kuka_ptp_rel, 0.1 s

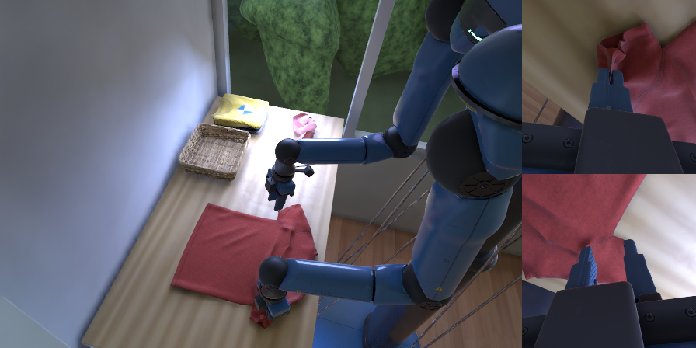R joints -23 -6 100 2 -87 -20, 389 -76 120, 8 7 -99, 68 -73 0, 33. L joints 6 -18 99 -2 -83 36, 304 250 61, -4 4 -100, 67 -74 -5, 2. Torso joints 842. Base. Camera 256 602 1036, 18 -64 -75, -95 -30 3

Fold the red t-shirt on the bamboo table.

L: PTP_REL {A1 1.42, A2 -0.52, A3 0.03, A4 0.28, A5 0.92, A6 1.45}
L: GRIP(0.0)
